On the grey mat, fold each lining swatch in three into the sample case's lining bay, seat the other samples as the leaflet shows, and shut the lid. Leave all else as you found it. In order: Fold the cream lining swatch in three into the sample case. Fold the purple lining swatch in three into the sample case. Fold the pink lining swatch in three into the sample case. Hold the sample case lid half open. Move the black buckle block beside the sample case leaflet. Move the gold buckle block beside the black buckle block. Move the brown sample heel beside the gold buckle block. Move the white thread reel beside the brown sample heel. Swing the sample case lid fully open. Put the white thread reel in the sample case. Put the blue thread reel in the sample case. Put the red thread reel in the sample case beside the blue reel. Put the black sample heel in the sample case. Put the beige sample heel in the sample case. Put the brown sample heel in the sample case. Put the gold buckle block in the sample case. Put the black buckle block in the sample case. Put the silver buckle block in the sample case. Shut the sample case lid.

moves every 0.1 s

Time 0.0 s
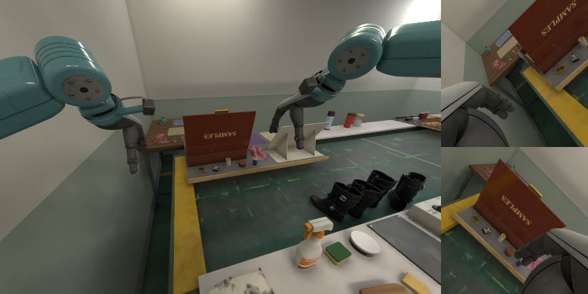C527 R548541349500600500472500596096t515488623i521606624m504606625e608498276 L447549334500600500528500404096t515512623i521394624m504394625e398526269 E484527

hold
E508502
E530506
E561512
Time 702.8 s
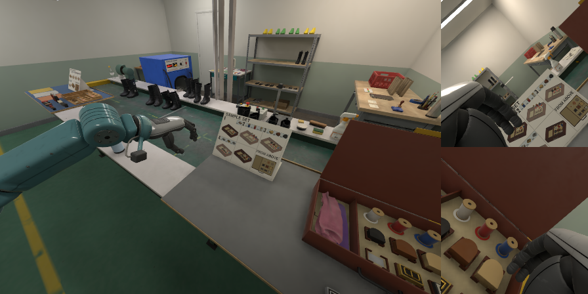C537 R668620273500600501559499581041t515519624i522574625m504575625e612589197 L474569347528591531438542434041t515481624i521425625m504425625e387560280 E500537

R500480500e500481501 L500480500e503484498
R500480500e500481501 L500480500e503483498
R500478500e500481501 L500479500e503483499
R500479500e500481501 L500479500e503484499
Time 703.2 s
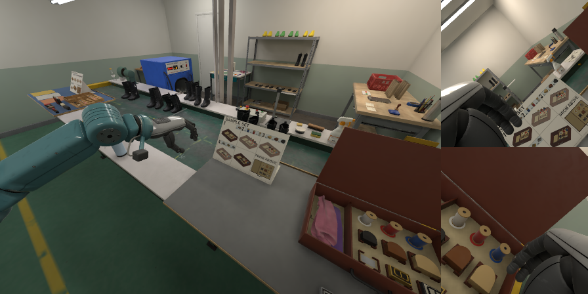C537 R668620274500600501559499581041t515519624i522574625m504575625e612590199 L474570348528591531438542434041t515481624i521425625m504425625e388563281 E500537

R500479500e500481501 L500479500e503484499
R500480500e500481502 L500480501e503484499
R500481500e499482502 L500482501e503485499
R500486500e498483502 L500486500e503488498
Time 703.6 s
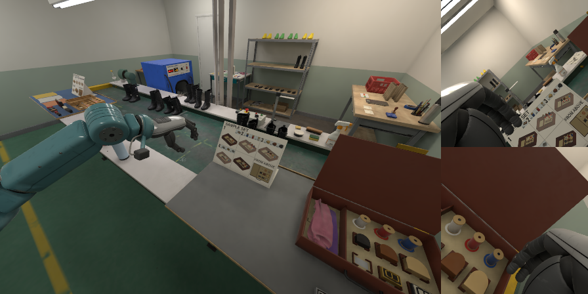C537 R668621276500600501559499581041t515519624i522574625m504575625e612591201 L474570350528591531438542434041t515481624i521425625m504425625e389565282 E500537

R500493500e498490502 L500493500e503496498
Re499498502
hold
hold
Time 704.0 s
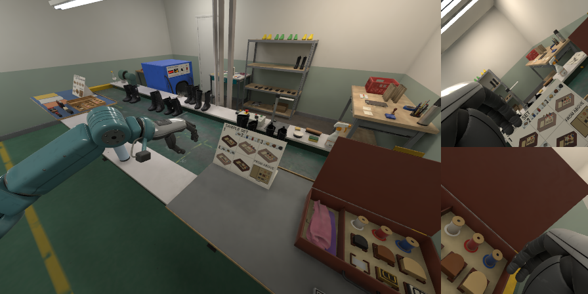C537 R668622276500600501559499581041t515519624i522574625m504575625e611591201 L474572350528591531438542434041t515481624i521425625m504425625e390566281 E500537

hold
hold
R494501500499496500500
R488503501499493500500
R485504500500492500500
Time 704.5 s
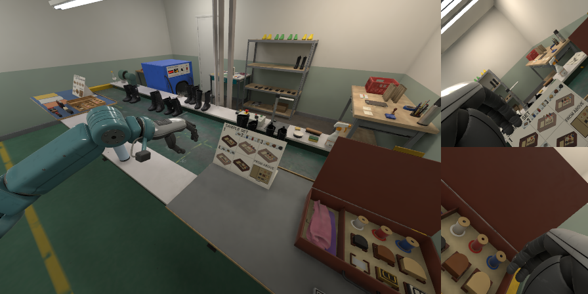C537 R666623276500600500555500584041t515519624i522574625m504575625e610591200 L474572350528591531438542434041t515481624i521425625m504425625e390566281 E500537

R484504500500491500500
R482505501500490500500
R480506501500489500500
R479506500500488500500
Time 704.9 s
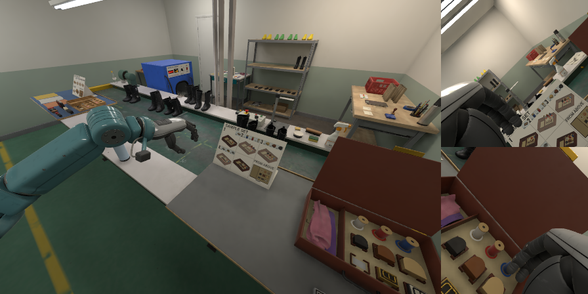C537 R658625276500600500542500591041t515519624i522574625m504575625e608592197 L474572350528591531438542434041t515481624i521425625m504425625e390566281 E500537

R479507500500488501500
R477508500500488501500
R476508500500487500500
R476508500500486500500
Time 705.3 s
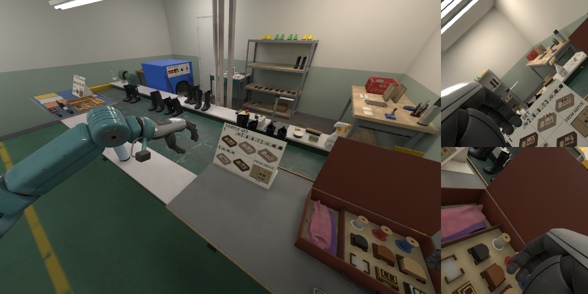C537 R648628276500600500524500597041t515519624i522574625m504575625e605592194 L474572350528591531438542434041t515481624i521425625m504425625e390566281 E500537

R475509500500485501500
R474509500500485500500
R474510500500485500500
R474511499500485501500
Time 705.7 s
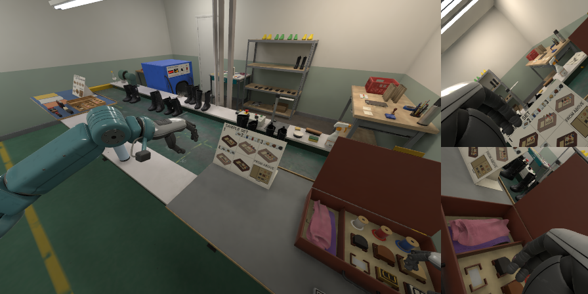C537 R637632276501600500502500600041t515519624i522574625m504575625e602592192 L474572350528591531438542434041t515481624i521425625m504425625e390566281 E500537

R473511499500484501500
R473511499500484500500
R472512499500484500500t500499500i500501500
R470512498500483500500
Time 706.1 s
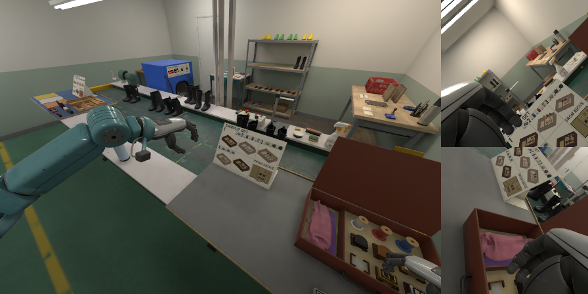C537 R625637276500600500478500598041t515519624i522575625m504575625e601592190 L474572350528591531438542434041t515481624i521425625m504425625e390566281 E500537

R470512497500483500500m500501500
R469513497500483501500
R468514497500483501500t500499500i500501500
R468514497499483500500
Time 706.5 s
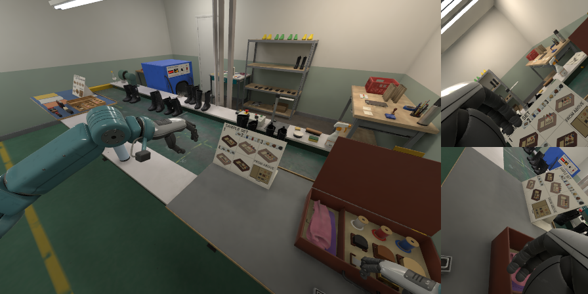C537 R612643274500600500454500589042t515518624i522575625m504576625e600592188 L474572350528591531438542434041t515481624i521425625m504425625e390566281 E500537

R469514497499483500500t500499500
R471514497500483501500t500499500
R474513497500483501500t500499500i500501500m500501500
R477513497500484500500e501504505
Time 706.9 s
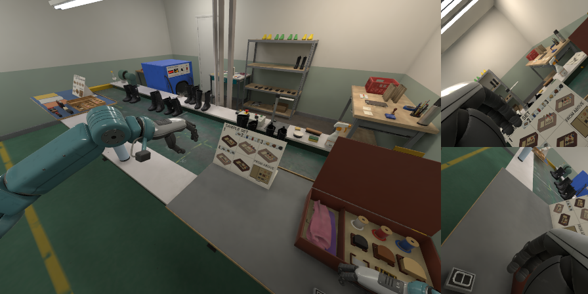C537 R599649273500600499433501574044t515517624i522576625m504576625e600592189 L474572350528591531438542434041t515481624i521425625m504425625e390566281 E500537

R481513497500484500500t500499500
R485513498500486501500
R488512499500488501500
R490512500500491500500
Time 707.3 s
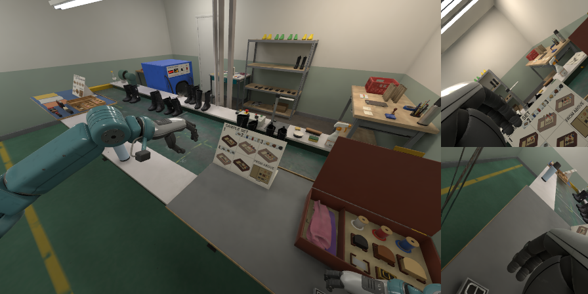C537 R592655272500600499419500558045t515517624i522577625m504577625e602593192 L474571350528591531438542434041t515481624i521425625m504425625e390566281 E500537

R492511500500494500500
R493511499500495500500
R494510499500496500500
R495509500500496500500
